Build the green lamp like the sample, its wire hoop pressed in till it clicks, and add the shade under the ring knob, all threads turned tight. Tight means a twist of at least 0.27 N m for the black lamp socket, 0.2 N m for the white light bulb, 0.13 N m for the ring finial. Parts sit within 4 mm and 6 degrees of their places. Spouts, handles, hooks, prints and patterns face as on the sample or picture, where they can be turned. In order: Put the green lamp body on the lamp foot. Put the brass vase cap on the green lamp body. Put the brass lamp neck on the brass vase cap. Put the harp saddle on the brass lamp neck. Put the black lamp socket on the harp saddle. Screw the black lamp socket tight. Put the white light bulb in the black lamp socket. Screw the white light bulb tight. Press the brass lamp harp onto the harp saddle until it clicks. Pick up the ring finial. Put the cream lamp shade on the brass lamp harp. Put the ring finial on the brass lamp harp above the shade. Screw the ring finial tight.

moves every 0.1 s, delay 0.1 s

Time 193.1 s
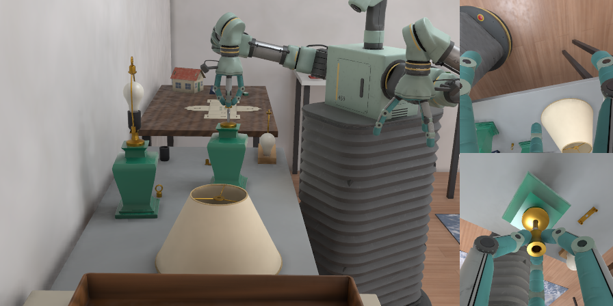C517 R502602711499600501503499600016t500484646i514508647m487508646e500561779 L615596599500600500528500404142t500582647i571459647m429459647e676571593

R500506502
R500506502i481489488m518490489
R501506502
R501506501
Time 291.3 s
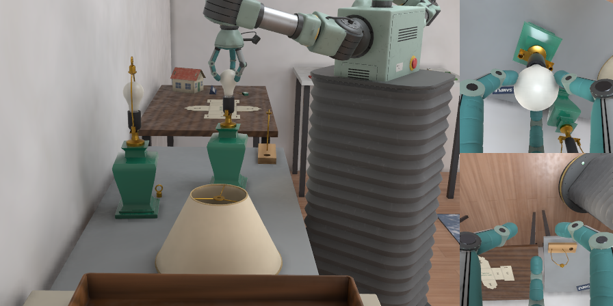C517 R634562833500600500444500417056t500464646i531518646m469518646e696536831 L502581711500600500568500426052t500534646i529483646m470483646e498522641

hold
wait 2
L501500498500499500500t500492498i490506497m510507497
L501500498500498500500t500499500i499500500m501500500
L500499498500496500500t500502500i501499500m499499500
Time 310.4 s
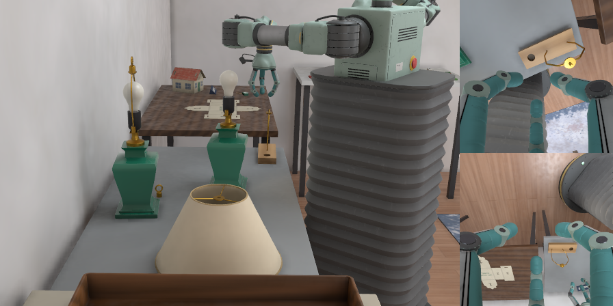C517 R634562833500600500444500417056t500464646i531518646m469518646e696536831 L536611790500600499491501600041t500529647i524486646m475486647e508547723

L516524536501473501500
L512518526500480501500
L508511516500488501500
L504505507501494500500
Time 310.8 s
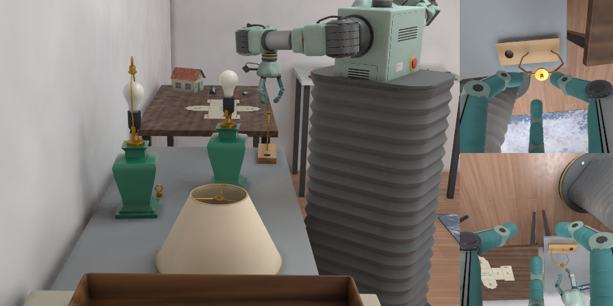C517 R634562833500600500444500417056t500464646i531518646m469518646e696536831 L541619802500600499462501592041t500529647i524486646m475486647e520555734

L502500501501498500500
hold
hold
hold
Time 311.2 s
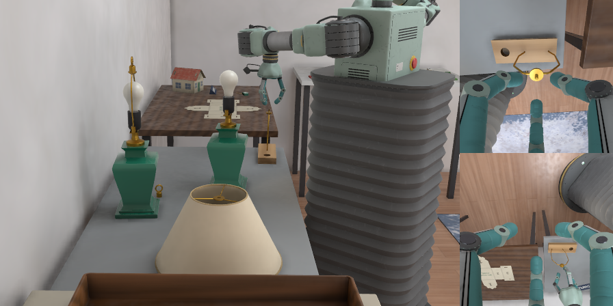C517 R634562833500600500444500417056t500464646i531518646m469518646e695536831 L542620804500600500459500591041t500529647i524486646m475486647e522556736

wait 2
L501506499t500497499i497502499m503502499
L501513498501499500500t500494498i493504497m508504497e504515502
L501522498t500499500i500500501m501500500
L501525498i502499501
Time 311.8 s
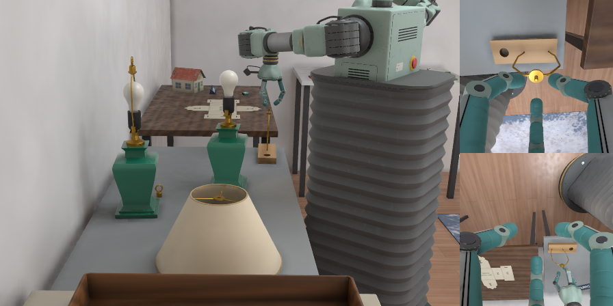C517 R634562833500600500444500417056t500464646i531518646m469518646e696536831 L542623804500600500458500591032t500525645i521488645m479488645e522558736

L501523498
L501518499
L501511499
L500504499
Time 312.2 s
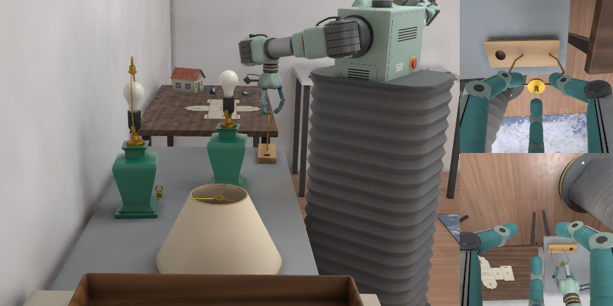C517 R634562833500600500444500417056t500464646i531518646m469518646e695536831 L542631804500600500458500591038t500527646i524486646m477486646e523564736

hold
L500499498500499500500t500496500i497502500m503502500
Lt500495500i496502500m504502500
Lt500495500i496502500m504502500
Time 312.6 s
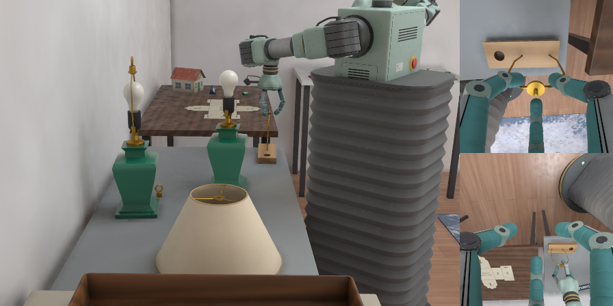C517 R634562833500600500444500417056t500464646i531518646m469518646e695536831 L542631804500600500458500591035t500525647i523487647m478487646e523565736

Lt500495500i496502500m504502500
Lt500495500i496503500m504502500
Lt500495500i496503500m504503500
L500498498t500495500i496503500m504503500
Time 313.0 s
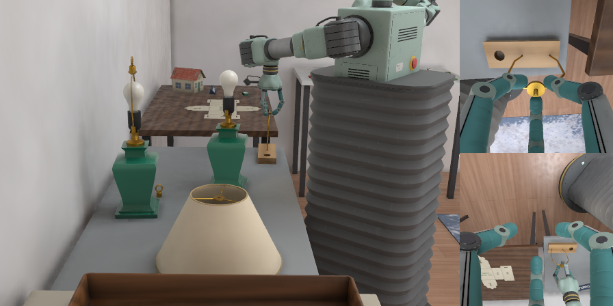C517 R634562833500600500444500417056t500464646i531518646m469518646e695536831 L542632804500600500457500590024t500519647i518490647m482490647e523565736

Lt500499500i495502500m504503500
Lt500494497i492504496m508505496
Lt500482490i478513485m522513485
Lt500472482i467519473m533519473
Lt500470480i465520470m535519470
